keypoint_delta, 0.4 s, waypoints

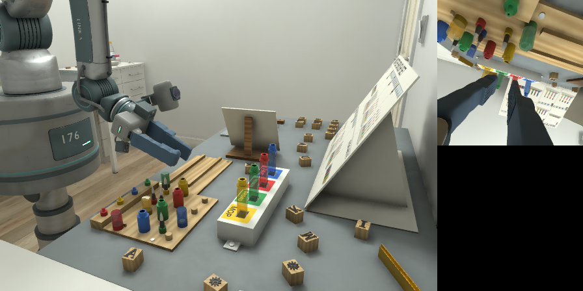R -79 241 627, 81 46 -36, 41 0 91, 25. Base. Camera 336, -1 34 94, 100 2 0

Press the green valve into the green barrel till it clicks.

R414539513513456489515457489 B500500500
